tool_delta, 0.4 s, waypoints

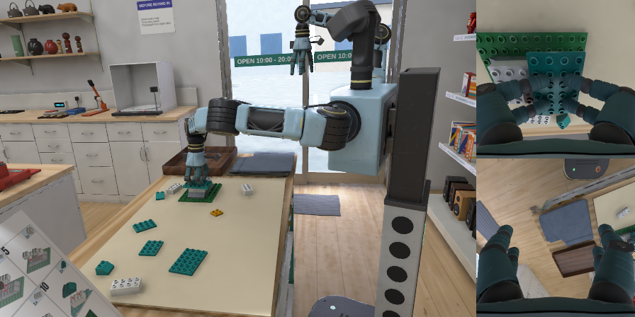R 268 92 1425, 0 100 0, -53 0 -85, 112, tips 19 -66 131, 19 66 131, -19 66 131, -19 -66 131. L -176 462 1109, -4 100 -6, -19 -7 -98, 14, tips 19 16 109, 19 -14 106, -19 -14 107, -19 16 109. Base. Camera 518, -2 31 95, 100 6 0

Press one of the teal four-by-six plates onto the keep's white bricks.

R498501500500500500500 L502500518498509500486t500493497i500508497m500508497r500491495 B500500500
